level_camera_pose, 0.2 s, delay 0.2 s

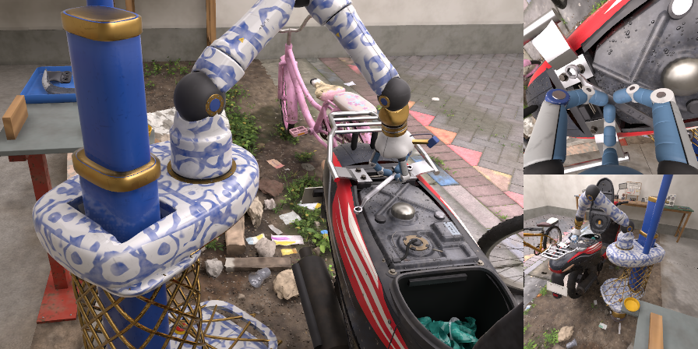R 362 645 1165, 20 96 21, -68 29 -67, 11, tips 0 -13 130, 13 5 133, -13 5 133. Base. Camera 705, 1 49 87, 100 -3 0
R590661541520596521432529433011t500500500i500500500m500500500 B500500500

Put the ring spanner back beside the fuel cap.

R590659541519596519432527432000t500500501i494498497m506498497
